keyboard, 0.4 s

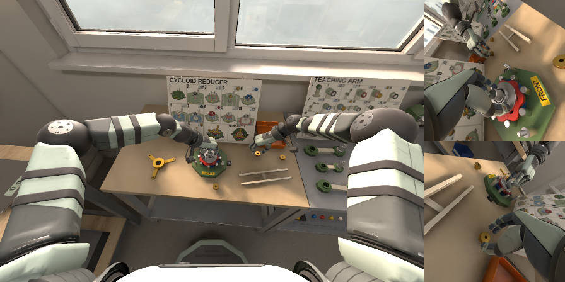R 217 607 417, 0 100 0, -100 0 8, 31, tips 13 18 105, 20 61 105, 5 61 105, -8 34 56. L -10 580 380, -1 100 2, -94 0 -35, 27, tips 13 -12 105, 12 -66 106, 6 -36 59, -8 -35 52. Base. Head 0 52. Camera 643, 0 79 62, 100 0 0

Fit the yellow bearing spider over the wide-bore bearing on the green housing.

L> r11 s1 middle 0 0 1 ring 0 1 2
